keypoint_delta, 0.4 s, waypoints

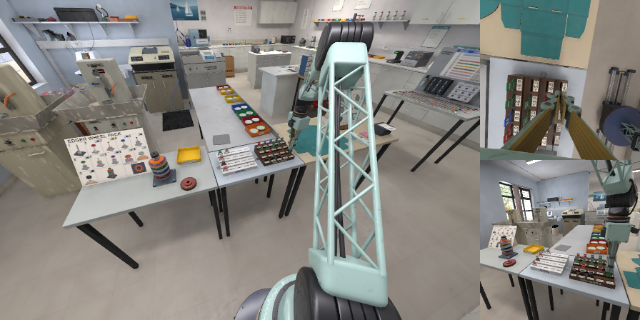R 368 675 936, -1 100 -1, 33 -1 -95, 2. Camera 786, 0 65 76, 100 0 0

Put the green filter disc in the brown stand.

R508515500504500499501500508
